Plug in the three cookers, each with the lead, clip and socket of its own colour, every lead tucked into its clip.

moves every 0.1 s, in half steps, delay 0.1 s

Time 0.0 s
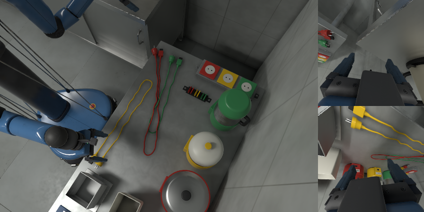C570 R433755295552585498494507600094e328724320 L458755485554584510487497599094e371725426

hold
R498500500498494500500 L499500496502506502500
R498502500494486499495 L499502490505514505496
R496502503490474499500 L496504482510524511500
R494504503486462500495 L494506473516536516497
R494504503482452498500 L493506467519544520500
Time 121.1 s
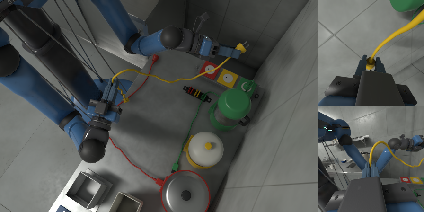C570 R457679332529491595596500471005e398737318 L559685364597518484500569572027e461734409

R524500419500514500500
R522500427500512500500
R521500433500512500500
R518500442500512500500
R515500449500510500500
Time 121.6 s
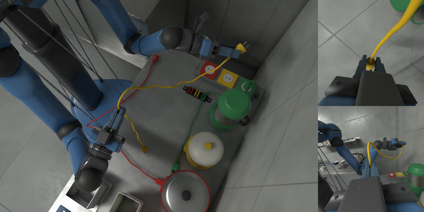C570 R463680313539491591592500460005e400733309 L559685364597518484500569572027e461734409

R511498459500508500500 L500498500
R509498468500506500500
R508500474500504500500
R505500483
R503498491500502500500
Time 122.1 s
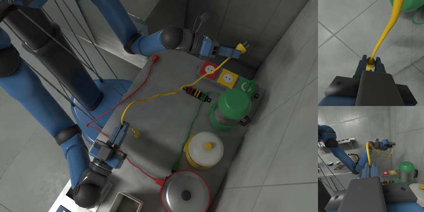C570 R466680302545491589589500454005e402730304 L559685364597518484500569572027e461734409

hold
hold
hold
hold
hold
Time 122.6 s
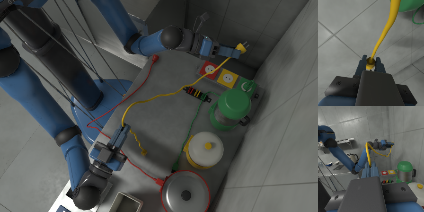C570 R467680301546491588589500454005e402730303 L559685364597518484500569572027e461734409

hold
hold
hold
hold
hold
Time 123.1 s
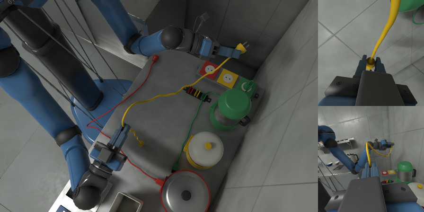C570 R467680301546491588589500454005e402730303 L559685364597518484500569572027e461734409

hold
hold
hold
hold
hold
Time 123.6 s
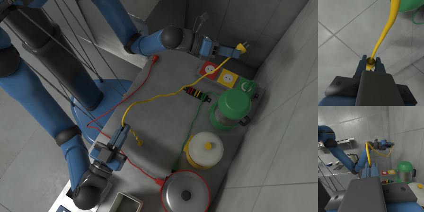C570 R467680301546491588589500454005e402730303 L559685364597518484500569572027e461734409

hold
hold
hold
hold
hold
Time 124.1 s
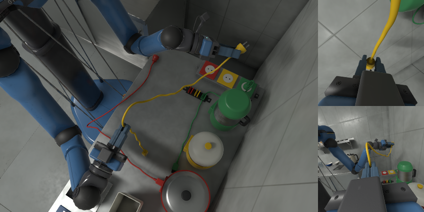C570 R467680301546491588589500454005e402730303 L559685364597518484500569572027e461734409

hold
hold
hold
hold
hold
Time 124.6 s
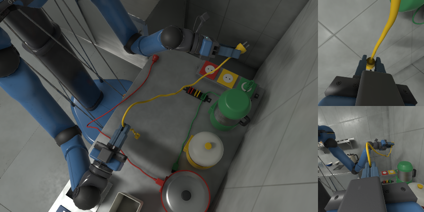C570 R467680301546491588589500454005e402730303 L559685364597518484500569572027e461734409

hold
hold
hold
hold
hold
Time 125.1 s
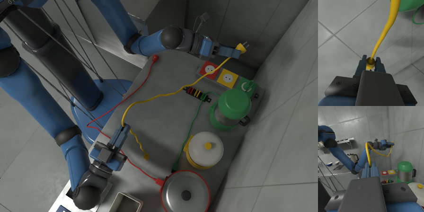C570 R467680301546491588589500454005e402730303 L559685364597518484500569572027e461734409

hold
hold
hold
hold
hold
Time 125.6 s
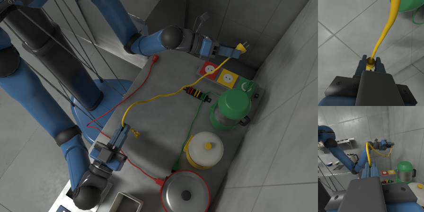C570 R467680301546491588589500454005e402730303 L559685364597518484500569572027e461734409

hold
hold
hold
hold
hold
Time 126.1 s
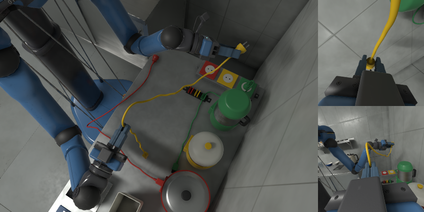C570 R467680301546491588589500454005e402730303 L559685364597518484500569572027e461734409

hold
hold
hold
hold
hold
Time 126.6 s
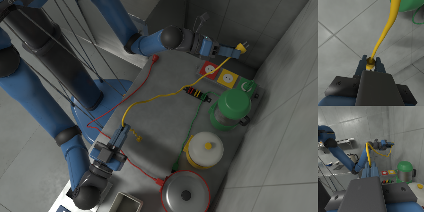C570 R467680301546491588589500454005e402730303 L559685364597518484500569572027e461734409

hold
hold
hold
hold
hold
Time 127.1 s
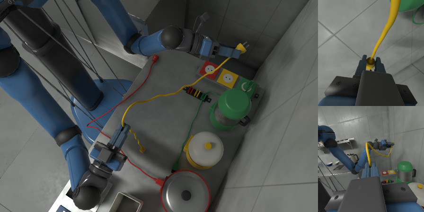C570 R467680301546491588589500454005e402730303 L559685364597518484500569572027e461734409

hold
hold
hold
hold
hold
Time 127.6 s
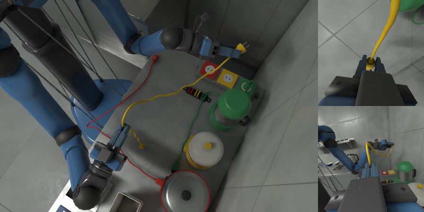C570 R467680301546491588589500454005e402730303 L559685364597518484500569572027e461734409

hold
hold
hold
hold
hold
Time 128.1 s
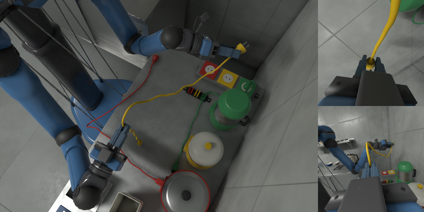C570 R467680301546491588589500454005e402730303 L559685364597518484500569572027e461734409

hold
hold
hold
hold
hold
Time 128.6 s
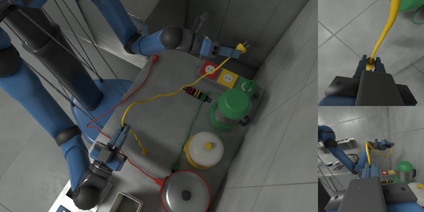C570 R467680301546491588589500454005e402730303 L559685364597518484500569572027e461734409

hold
hold
hold
hold
hold
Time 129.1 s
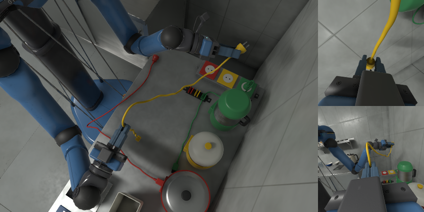C570 R467680301546491588589500454005e402730303 L559685364597518484500569572027e461734409

hold
hold
hold
hold
hold
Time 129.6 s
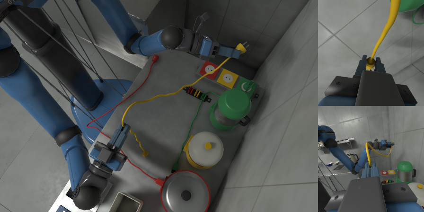C570 R467680301546491588589500454005e402730303 L559685364597518484500569572027e461734409

hold
hold
hold
hold
hold
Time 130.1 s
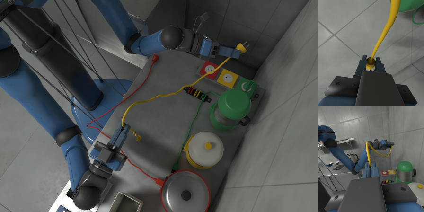C570 R467680301546491588589500454005e402730303 L559685364597518484500569572027e461734409

hold
hold
hold
hold
hold
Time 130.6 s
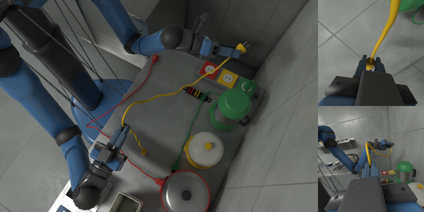C570 R467680301546491588589500454005e402730303 L559685364597518484500569572027e461734409

hold
hold
hold
hold
hold
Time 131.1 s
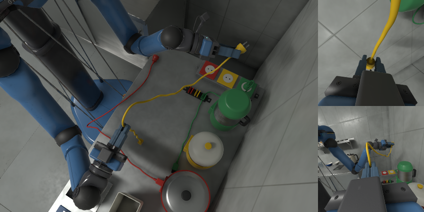C570 R467680301546491588589500454005e402730303 L559685364597518484500569572027e461734409

hold
hold
hold
hold
hold
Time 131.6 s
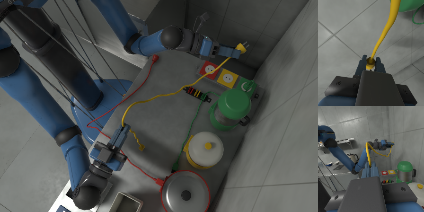C570 R467680301546491588589500454005e402730303 L559685364597518484500569572027e461734409

hold
hold
hold
hold
R513504514 L501508504490498504500
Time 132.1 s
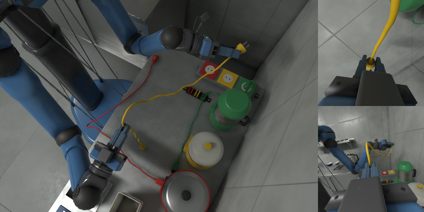C570 R467680301546491588589500454005e402730303 L559685364597518484500569572027e461734409

R525510528 L503518508481496505500
R532512535498500500500 L508532513469492509500
R533512537 L511542516460490513500
R533512537 L513546518454488516500
R532514535500500502500 L514548520450486517500
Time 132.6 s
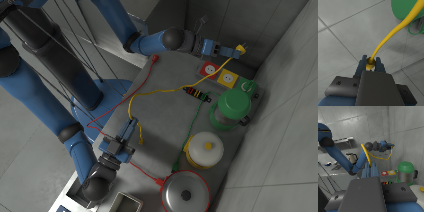C570 R473682308546492588589499454005e404731307 L560691366597521485491583555027e459735411

R532516533498500502500 L511550518448486517500
R532518533 L511552518450486517500
R530520533498502500500 L511552518450486517500
R530522531 L511550518448486515500
R529524529498504502500 L511554518450482517500
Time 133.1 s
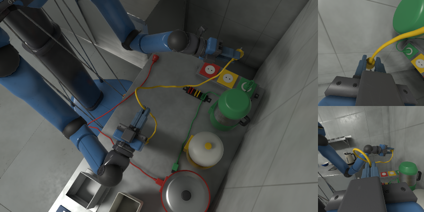C570 R482687317546493588588500453005e406733313 L564705371595529485472596508027e457738417

R527526530496504503500 L511558518452480516500
R527530528 L511560518452478516500
R527532528496502503500 L511562518452476516500
R527534526492504503500 L513562518454474516500
R527534526490504504500 L512562520454474516500
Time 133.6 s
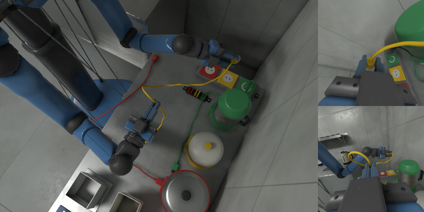C570 R491696326549497587587500451005e406735319 L568724377592537489462580454027e454740421

R526536524491502506500 L512562520454476516500
R524538524491502508500 L511562518452476518500
R524538524489502506500 L511562516452474518500
R524538522487502506500 L511564516454474516500
R524540522487502508500 L513564518456474516500
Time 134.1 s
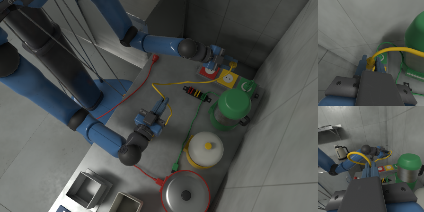C570 R497705332551507586586500449005e407735322 L571739382588547492467549419027e454740423

R524540522487502508500 L515564518458472513500
R522536523489502506500 L517564515462472513500
R520530519489502506500 L515564518464474512500
R510518510 L513558514471478509500
L508554509479484506500
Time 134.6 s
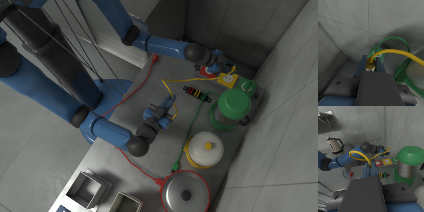C570 R504715338551520584585499448005e409735325 L575757386584555494486510401027e455740424

L505550505489490504500
L500544502
R500500500 L498526500
L498508500500500500500
hold
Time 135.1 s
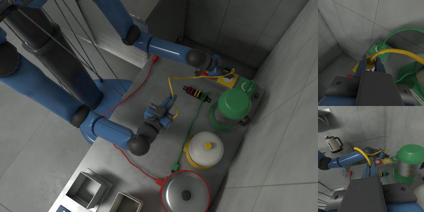C570 R504716338551521583585499448005e409735325 L576770387582557496495500400027e456740424

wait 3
L500498500
hold
hold
L498506502496500501500
L498514502
L498520502498500500500
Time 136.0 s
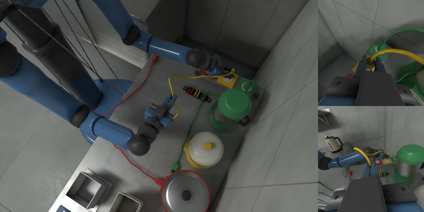C570 R504716338551521583585499448005e409735325 L576770388582557495495499400027e456740425

L498520500
L498522500498500502500
L498528500
L496540501501500506500
L496548501502500510500
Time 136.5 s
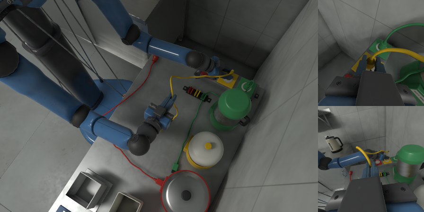C570 R504716338551521583585499448005e409735325 L576774388583556494495497400027e456740425

L496552503502500514500
L496560503503500516500
L494562503
hold
hold
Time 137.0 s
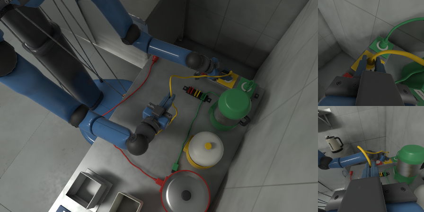C570 R503716339551520583585499448005e409735325 L576777388582557495495498400027e457739424

hold
hold
hold
L496536503502500510500
L496518503501500506500
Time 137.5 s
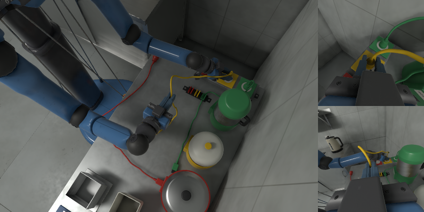C570 R503716339551520583585499448005e409735325 L576777388582557495495498400027e457739424

L498500502499500504500
L498486500498500500500
L498484500
hold
hold
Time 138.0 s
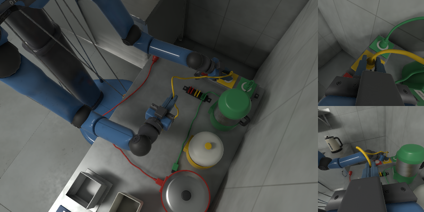C570 R505717338551521583585500448005e410735325 L576777388581559495495498400027e456740425

hold
L498484500499500496515
hold
hold
hold
hold
